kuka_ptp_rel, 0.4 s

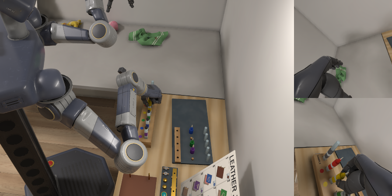R joints 48 67 -89 117 39 -81 57, 461 -124 111, 0 0 -100, 99 15 0, 4, tips 18 33 125, 16 60 125, 7 44 73, -10 41 65, -22 40 58. L joints -32 100 49 98 -70 -113 -56, 478 263 381, 0 0 -100, -100 0 0, 96, tips 15 12 123, 21 -106 124, 4 -106 125, -13 -107 122, -28 -104 102. Torso joints 509. Base. Camera 97 -908 1041, 28 63 -72, 91 -40 0

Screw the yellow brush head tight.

R: GRIP(11.1)
R: SET_thumb({thumb_x -9.9, thumb_y -9.4, thumb_z 1.9})
R: SET_index({index_x 6.3, index_y 8.9, index_z 1.9})
